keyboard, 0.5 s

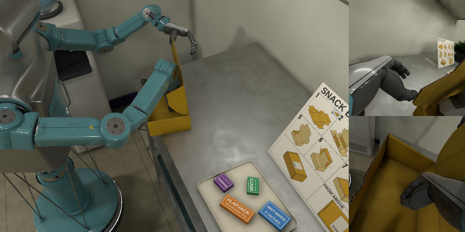R -91 925 906, -9 94 -32, 26 33 91, 0, tips 13 38 124, 21 46 122, 5 48 123. L -27 788 1081, 12 58 -81, -99 -1 -15, 48, tips 15 -15 125, 21 -78 126, 4 -78 125. Base. Camera 1788, -6 73 68, 100 8 0

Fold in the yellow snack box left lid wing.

R> a1 L> a35 f3 s47
